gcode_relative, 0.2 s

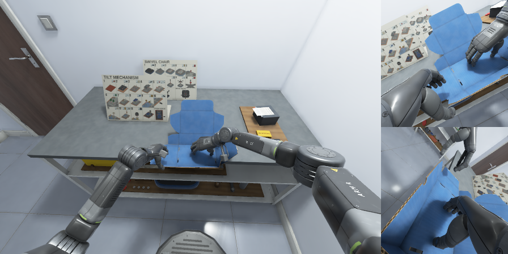R 522 -32 777, 18 1 -98, 5 100 2, 76, tips 14 1 124, 21 92 125, 4 92 125, -12 93 122, -28 94 108. L 434 157 833, 0 -26 -97, -100 0 0, 66, tips 15 -6 124, 21 -88 125, 4 -87 125, -12 -89 121, -27 -89 109. Base. Head 4 45. Camera 72 6 1441, 70 4 -71, 6 -100 0

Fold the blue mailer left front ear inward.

T1 G91 G1 X0.0 Y0.0 Z0.0 A0.0 B0.0 C0.0 S74.1
T2 G91 G1 X0.3 Y0.2 Z-0.8 A0.0 B0.0 C0.0 S66.5
